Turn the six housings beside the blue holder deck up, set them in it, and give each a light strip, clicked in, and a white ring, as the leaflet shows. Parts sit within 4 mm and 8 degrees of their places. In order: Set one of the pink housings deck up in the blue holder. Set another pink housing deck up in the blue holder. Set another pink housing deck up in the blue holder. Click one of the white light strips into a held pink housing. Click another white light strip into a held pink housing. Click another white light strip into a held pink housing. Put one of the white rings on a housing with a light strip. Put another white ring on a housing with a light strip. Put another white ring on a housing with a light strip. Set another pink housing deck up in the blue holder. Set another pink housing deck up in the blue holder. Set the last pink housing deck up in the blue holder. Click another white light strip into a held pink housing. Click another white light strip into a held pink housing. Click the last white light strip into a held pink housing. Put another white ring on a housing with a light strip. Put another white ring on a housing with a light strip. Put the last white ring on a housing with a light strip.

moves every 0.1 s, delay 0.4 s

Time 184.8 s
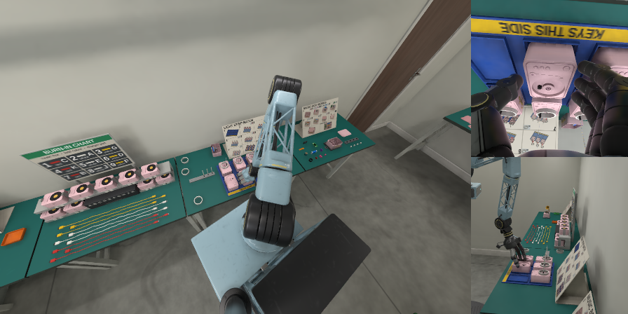C553 R524759400486592535408501462087t500443676i530554678m500553678r470554678e551583398

R465477537500502498500
R462481541500502498500e451479491
R462483541499503498500e451483491
R462485541499503498500e448487491
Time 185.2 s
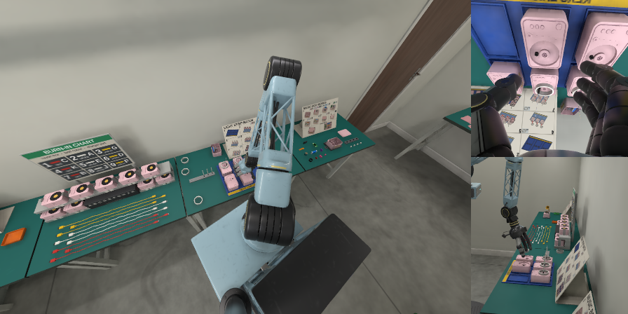C553 R515744409488593535407502464095t500440676i530558678m500558678r470558678e538565393

R461486542500503498500e445491490
R461487542500502498500e443496489
R461489542500502497500e442500488
R461491542500503497500e441506488
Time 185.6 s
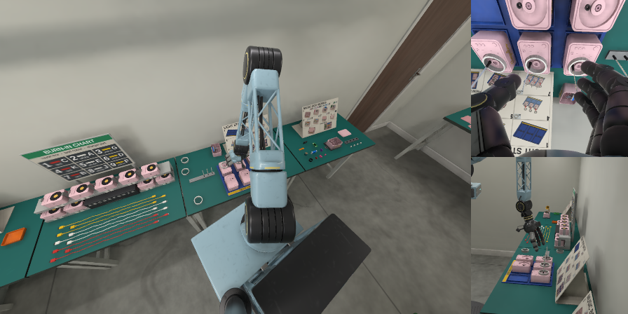C553 R500737426492594534405504468096t500440676i530559678m500558678r470558678e518558389

R460494542500503498500e439511487
R460495542500503498500
R461496542500503497500
R463499541e445527488
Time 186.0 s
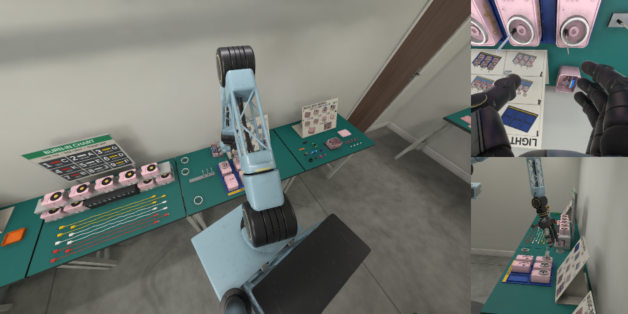C553 R484732444496594534404507471096t500440676i530559678m500558678r470559678e495558385

R465504538501502498500e452531491
R471512531501502498500
R479521522
R491531511
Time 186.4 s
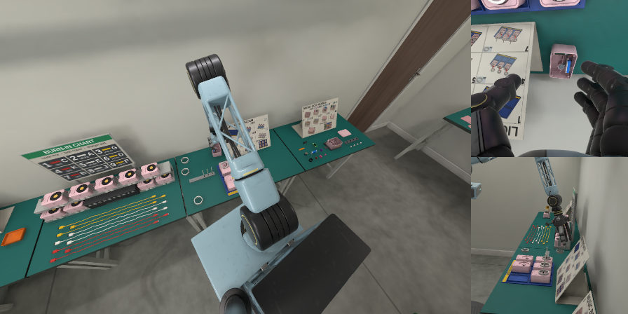C553 R468731462500594533404509475096t500440676i530559678m500558678r470559678e472566380

R499536505
R502539501
R501537500
R500528498
